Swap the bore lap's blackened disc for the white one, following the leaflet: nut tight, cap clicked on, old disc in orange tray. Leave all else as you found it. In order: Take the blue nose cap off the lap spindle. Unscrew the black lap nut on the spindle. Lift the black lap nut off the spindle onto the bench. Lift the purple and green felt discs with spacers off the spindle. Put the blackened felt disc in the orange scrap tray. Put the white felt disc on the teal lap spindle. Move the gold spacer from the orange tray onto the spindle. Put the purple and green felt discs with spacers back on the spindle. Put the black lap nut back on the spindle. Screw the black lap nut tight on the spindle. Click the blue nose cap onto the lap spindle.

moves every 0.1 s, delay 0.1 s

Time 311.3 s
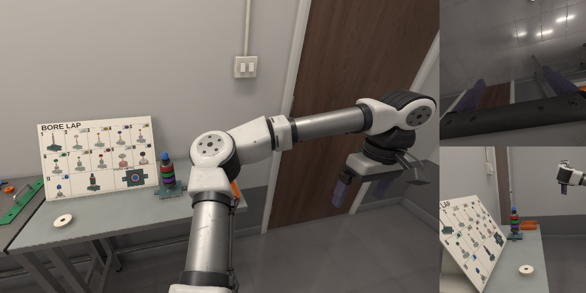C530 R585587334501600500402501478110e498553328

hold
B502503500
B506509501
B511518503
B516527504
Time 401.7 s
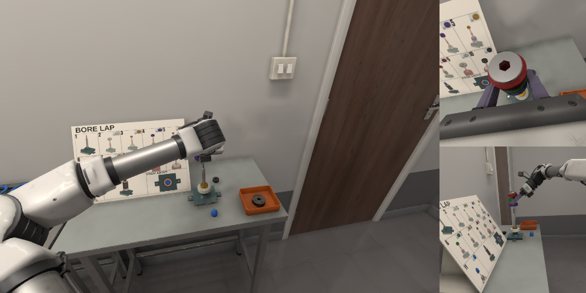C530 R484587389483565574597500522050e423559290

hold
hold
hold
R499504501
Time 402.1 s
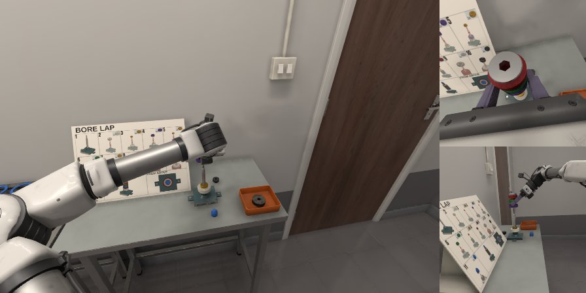C530 R484588389483565575598500522050e423560291

R499510501
R500515500
R500517500
R501517500
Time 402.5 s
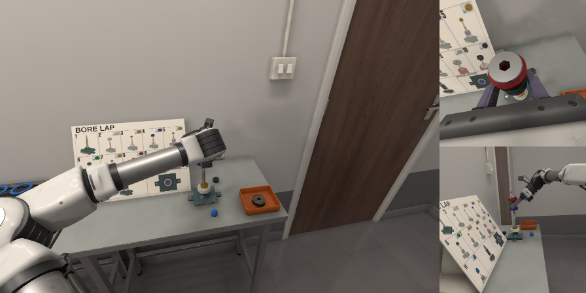C530 R484593390483565574598500522050e423562291

R500517500
R500516499
R500513499
R500507499
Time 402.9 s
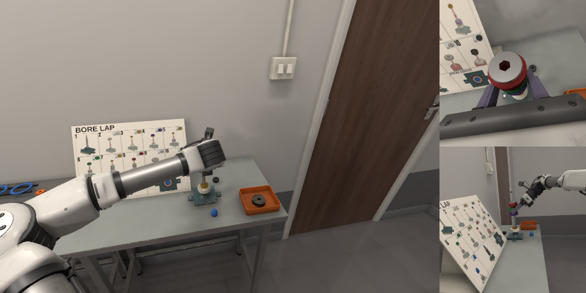C530 R484600390483564575598500522050e422566292

R500503501
hold
hold
R500504500501500500500
R500510500
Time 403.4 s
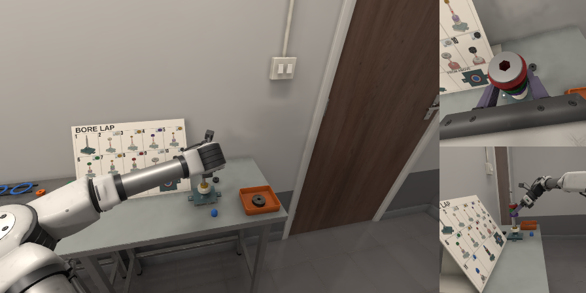C530 R484602390483565574598500522050e422567292

R500516500
R500518500
R500520500e500507502
R500520500
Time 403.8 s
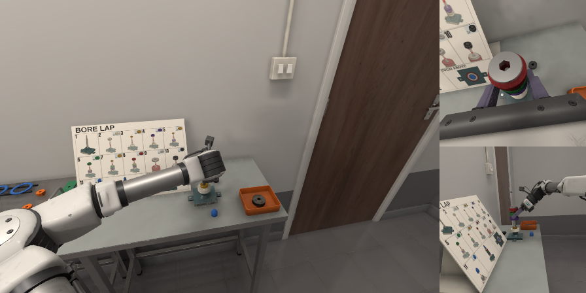C530 R484608390483564575598500522050e422570292

R500518500
R500516500
R500512500
R500508500500500500520
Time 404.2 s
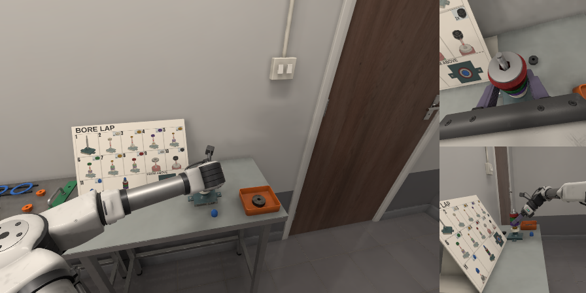C530 R484616390483564575598500522050e421574293

R500504500
hold
hold
hold
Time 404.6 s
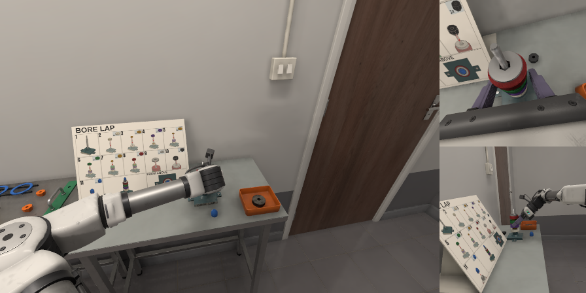C530 R484618390483564575598500522068e421575293

hold
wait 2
R501493498
R501484497
R501470494
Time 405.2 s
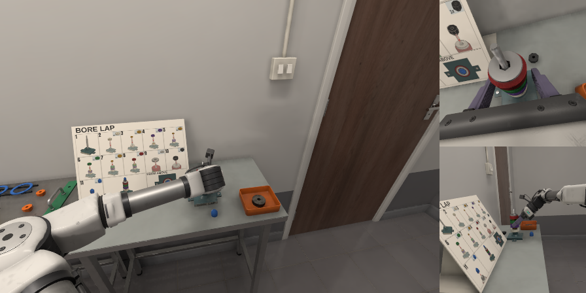C530 R484617390483564575598500522070e421575293

R502458492499500500500
R502450491498500500500e503469493
R503450494496501500500
R505458502491502501500
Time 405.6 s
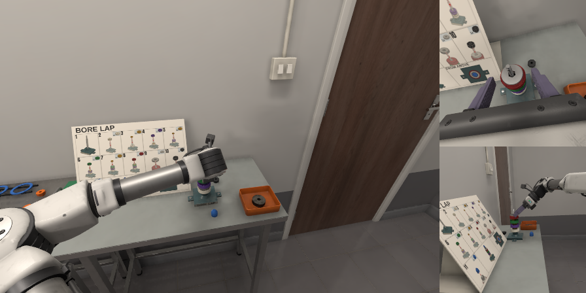C530 R485601386483565574598500522070e422565290

R507468510486503501490
R508479515483504500500
R508488517482505500500
R507494518482506500500
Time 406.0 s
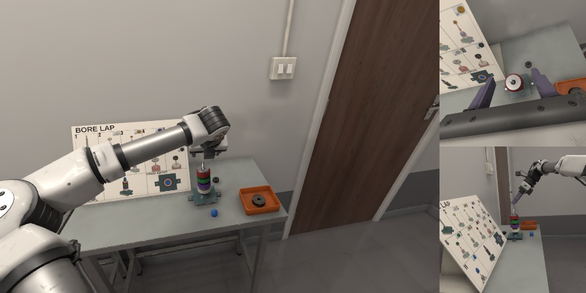C530 R487586389486577562598504517070e428555295

R507498519482506500500
R507500520483506499500
R507502521483506499500
R507505521482506498500
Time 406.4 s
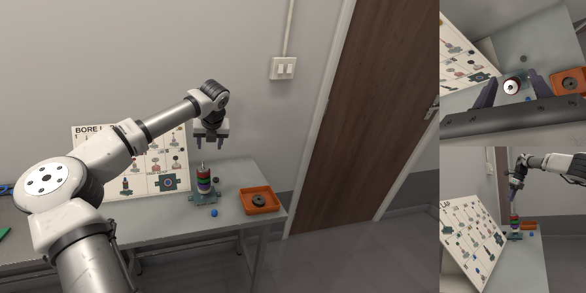C530 R490585397491591540600507507060e440554307

R507509520482506498500
R507514520483506498500
R506521519484506498500
R505533515487505498500
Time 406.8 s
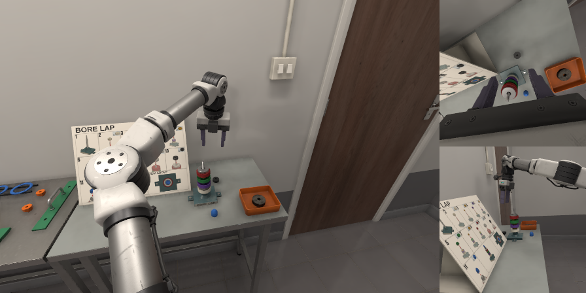C530 R493588406497599515600504496060e457556320

R503544512490503498500
R501551507
R500553502499501500500
R499552500
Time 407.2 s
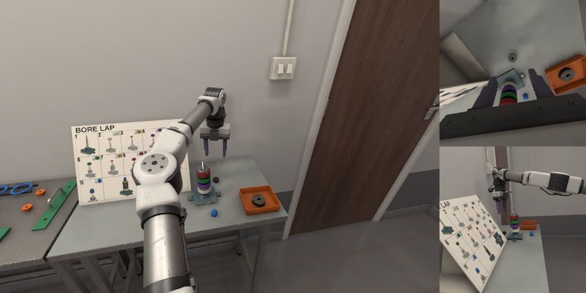C530 R495606411500600500600500491060e468566327

R500548500
R500536500
R500522500
R500510500
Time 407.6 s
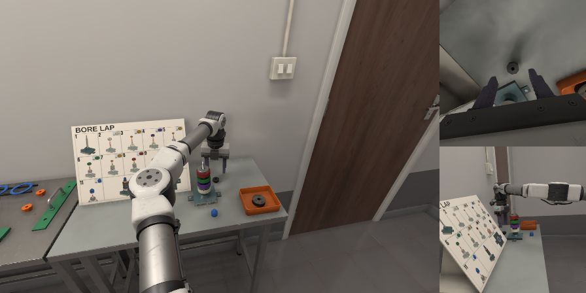C530 R495625411500600500599500490060e463575327

R500503500
hold
hold
R500505500500499500482
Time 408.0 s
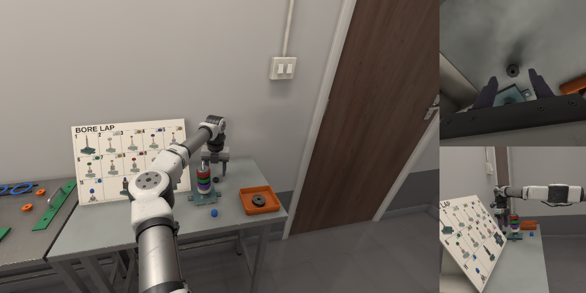C530 R495628411500600500599500490060e462576327

R500511500
R500516500
R500517500
R500515500
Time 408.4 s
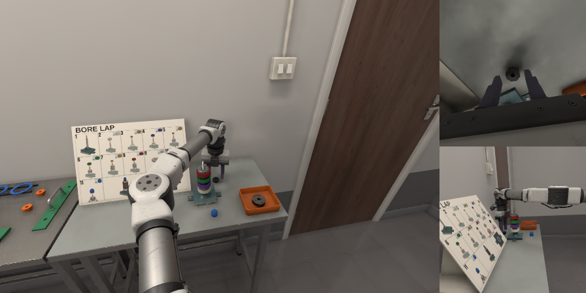C530 R495633411500600500600500491042e462578327

R500512500
R500507500
R500503500
hold
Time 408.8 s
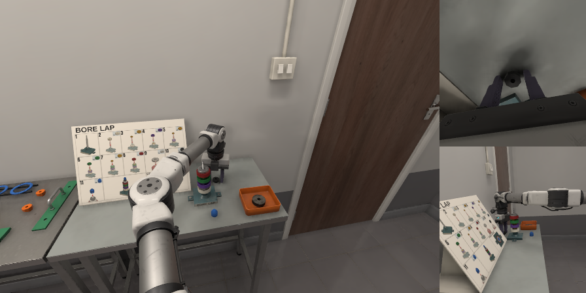C530 R495637411500600500600500491042e462581327

R500500500500500500460
R500500500500500500460
R500500500500500500460
hold
R500499500500500500468
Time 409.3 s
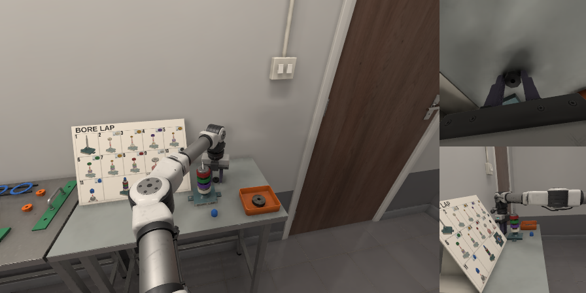C530 R495637411500600500600500491027e462581327

hold
hold
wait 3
R500494500500496500500
R500486500500490500500
